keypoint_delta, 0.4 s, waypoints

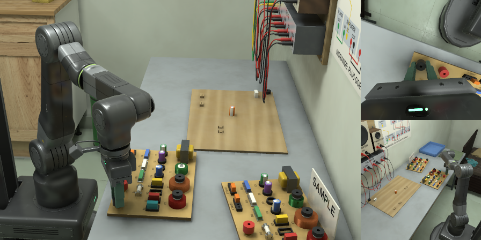R -143 698 944, 0 100 0, -36 0 93, 25. Base. Camera 735, 0 46 89, 100 -1 0

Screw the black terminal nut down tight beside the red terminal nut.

R500500501492501481509501516 B500500500
